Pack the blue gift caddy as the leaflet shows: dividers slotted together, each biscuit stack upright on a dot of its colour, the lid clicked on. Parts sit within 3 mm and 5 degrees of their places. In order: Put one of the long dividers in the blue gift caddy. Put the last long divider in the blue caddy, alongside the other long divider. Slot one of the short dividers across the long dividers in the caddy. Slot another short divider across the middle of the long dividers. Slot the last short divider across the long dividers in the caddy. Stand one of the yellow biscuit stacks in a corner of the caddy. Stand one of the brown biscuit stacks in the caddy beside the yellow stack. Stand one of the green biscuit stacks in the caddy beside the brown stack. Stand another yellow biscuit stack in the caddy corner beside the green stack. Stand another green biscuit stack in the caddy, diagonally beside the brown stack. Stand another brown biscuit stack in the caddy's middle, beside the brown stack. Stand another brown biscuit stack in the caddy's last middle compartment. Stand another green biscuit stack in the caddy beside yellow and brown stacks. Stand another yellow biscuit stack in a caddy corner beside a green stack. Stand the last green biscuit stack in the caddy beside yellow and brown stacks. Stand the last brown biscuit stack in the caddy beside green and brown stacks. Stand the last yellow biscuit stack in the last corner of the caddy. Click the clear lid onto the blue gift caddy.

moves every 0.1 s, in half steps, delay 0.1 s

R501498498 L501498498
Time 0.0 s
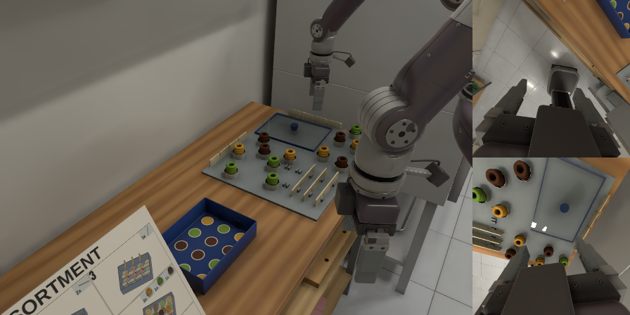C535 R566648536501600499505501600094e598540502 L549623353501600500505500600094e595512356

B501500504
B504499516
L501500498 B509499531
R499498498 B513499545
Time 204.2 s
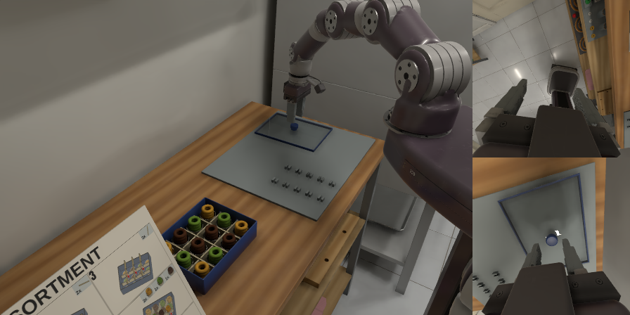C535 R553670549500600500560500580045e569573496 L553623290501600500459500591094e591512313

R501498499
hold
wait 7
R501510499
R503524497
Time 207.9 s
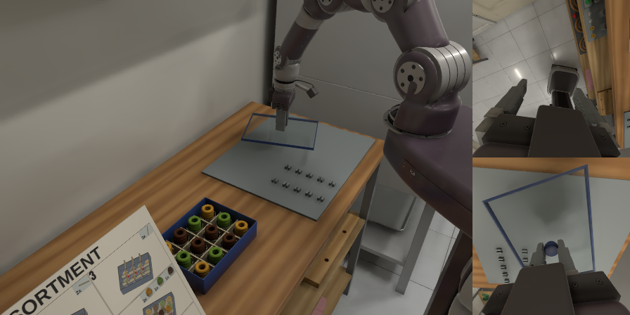C535 R535663516500600501527499596027e557550477 L553623290501600500459500591094e591512313

R450498396500468500500
R450498396499468501500
R450496396497468500500
R450496396497468500500
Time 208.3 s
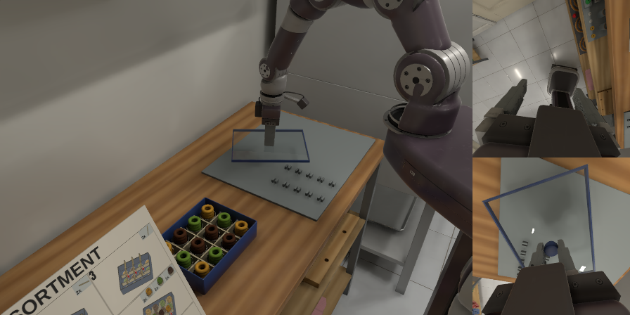C535 R524663494500600501505499600027e549546465 L552623290501600500459500591094e591512313

R450498396499466501500
R449498395499466501500
R450498393499468501500
R450496396499468501500
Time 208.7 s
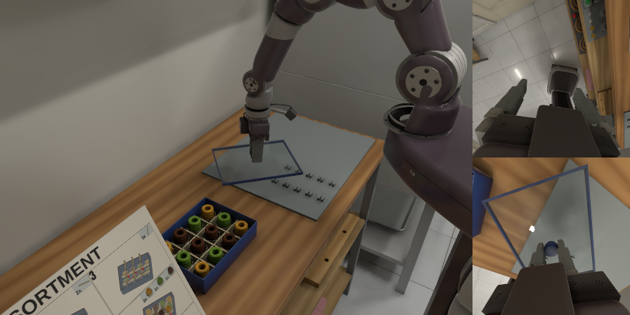C535 R513663473501600501481499598027e541545453 L552623290501600500459500591094e591512313

R450498396499468501500
R450498396497468500500
R449498395497468500500
R449498395499468501500
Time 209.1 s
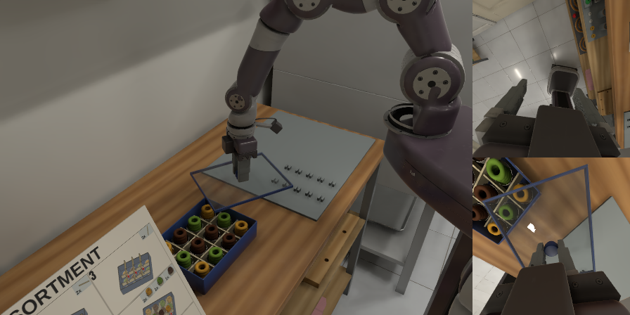C535 R503663452501600501459500591027e535546439 L552623290501600500459500591094e591512313

R450498396499468501500
R450498396499468501500
R451498398499468501500
R455500408499466501500
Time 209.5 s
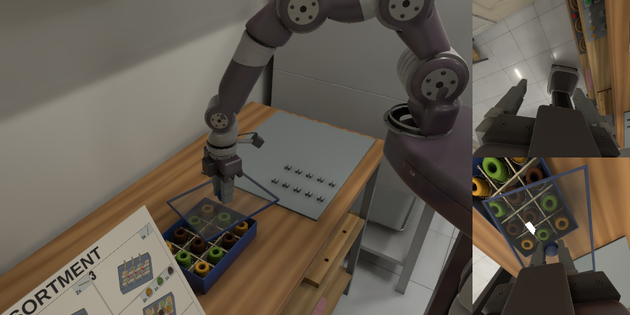C535 R493663433501600501442500581027e531548429 L552623290501600500459500591094e591512313

R462502424499468501500
R472504444499474501500
R482504463499482501500
R492502480499490501500
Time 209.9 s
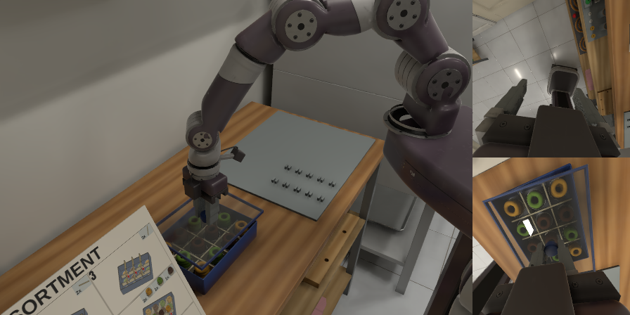C535 R485664417500600501426500567027e527552419 L552623290501600500459500591094e591512313

hold
hold
hold
hold
hold
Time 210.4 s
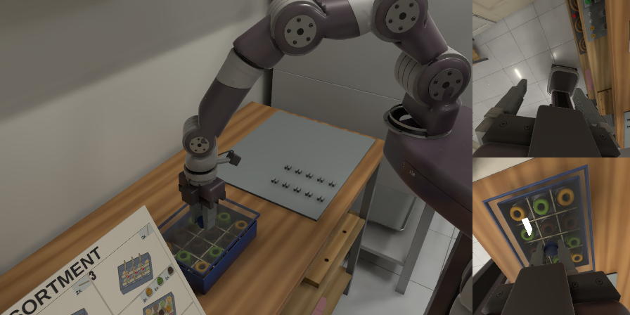C535 R483664415500600500423500564027e527553418 L553623290501600500459500591094e591512313

R501498501
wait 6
R501502501
R503508503
R504514502
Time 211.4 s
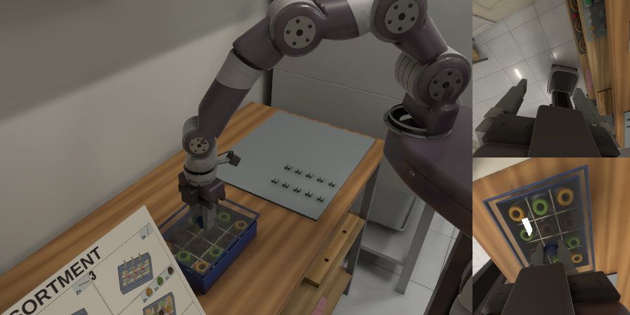C535 R483665415500600500423500564027e526554418 L553623290501600500459500591094e591512313

R503518500
R501516499
R503514500
R503510500
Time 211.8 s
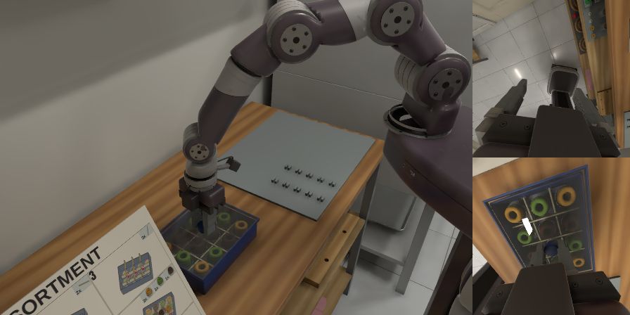C535 R483669415500600500423500564027e525556418 L552623290501600500459500591094e591512313

R501508501
hold
hold
hold
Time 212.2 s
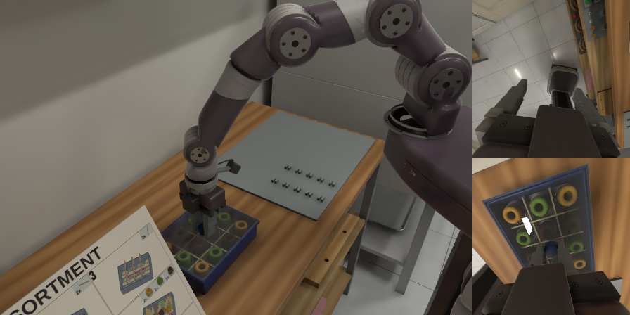C535 R483670415500600500423500564027e525558418 L553623290501600500459500591094e591512313

R503508500
R503516500
R503522500
R503528500
hold
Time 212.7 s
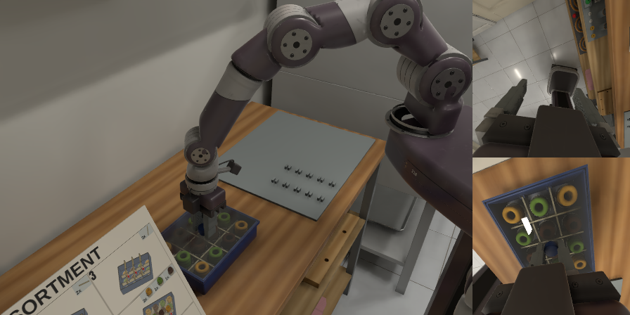C535 R484671415499600500423499564028e525559418 L553623290500600500459500591094e591512313

hold
R503514500
R503500500
R503490500
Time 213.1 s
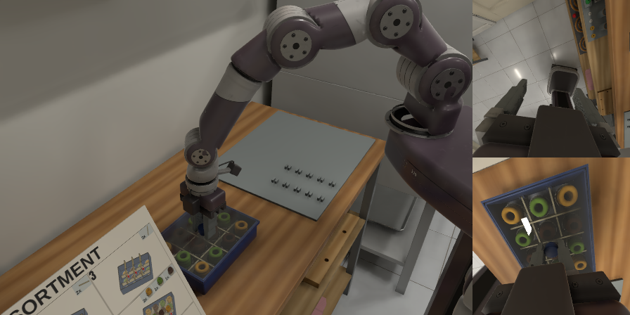C535 R483671415499600500423499564027e525559418 L553623290501600500459500591094e591512313

R503480500
R503478500
hold
R503492500
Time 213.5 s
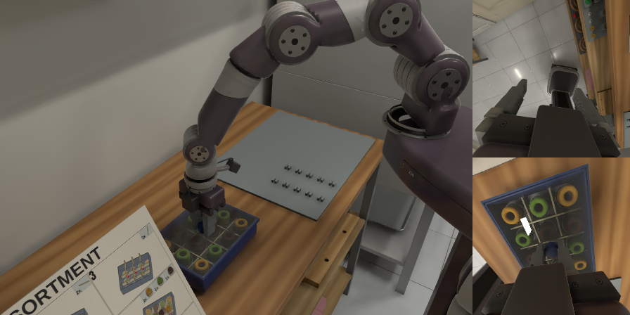C535 R483669415500600500423500564027e525557418 L552623290501600500459500591094e592512313

hold
hold
hold
hold
